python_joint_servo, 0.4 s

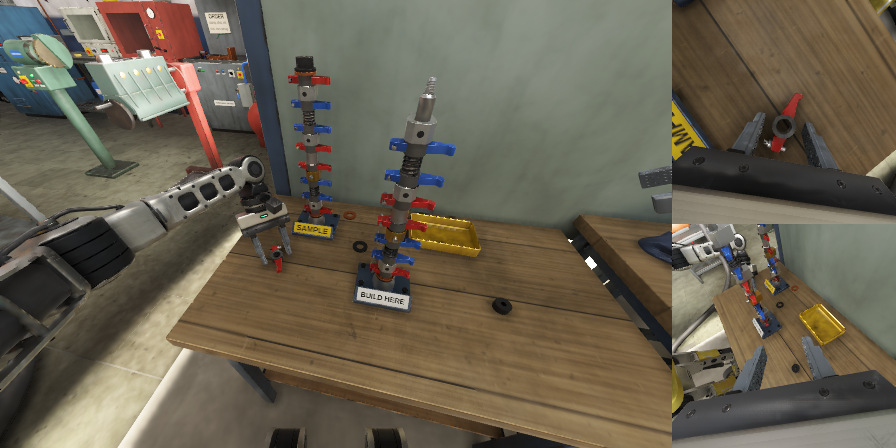R joints 148 106 -110 111 -56 89 -35, 340 -372 306, 44 63 -64, 82 -57 1, 51. L joints 69 25 -72 58 92 -99 64, 492 150 17, -37 -22 -90, -52 85 0, 52. Torso joints 305. Base. Head 0 42. Camera 124 0 445, 75 0 -66, 0 -100 0
right.servo_j([2.577, 1.848, -1.924, 1.941, -0.986, 1.559, -0.618])
right.gripper.move(0.051)
left.servo_j([1.204, 0.428, -1.249, 1.016, 1.599, -1.733, 1.117])
left.gripper.move(0.052)
torso.move(0.305)
base.move(0.000, 0.000, 0.000)
head.move(0.000, 0.727)

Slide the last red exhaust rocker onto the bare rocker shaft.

left.servo_j([1.206, 0.430, -1.247, 1.019, 1.600, -1.737, 1.119])
left.gripper.move(0.000)
head.move(0.000, 0.725)
